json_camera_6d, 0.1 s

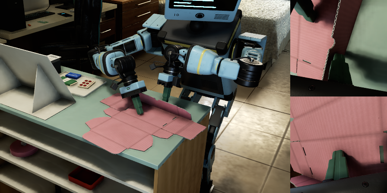R -22 63 1480, 31 95 2, -71 21 68, 0. L 86 19 1498, -17 96 24, 57 -10 82, 0. Base. Camera 726, 3 -90 -44
{"right": {"position": [-0.022, 0.063, 1.480], "rotation": [-0.639, 0.220, -0.737, -0.706, 0.214, 0.675], "gripper": 0.000}, "left": {"position": [0.086, 0.019, 1.498], "rotation": [-0.804, -0.273, 0.528, 0.569, -0.099, 0.816], "gripper": 0.000}, "base": [0.000, 0.000, 0.000]}

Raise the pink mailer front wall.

{"right": {"position": [-0.021, 0.074, 1.487], "rotation": [-0.635, 0.235, -0.736, -0.710, 0.198, 0.676], "gripper": 0.000}, "left": {"position": [0.079, 0.038, 1.494], "rotation": [-0.804, -0.265, 0.532, 0.576, -0.125, 0.808], "gripper": 0.000}, "base": [0.000, 0.000, 0.000]}
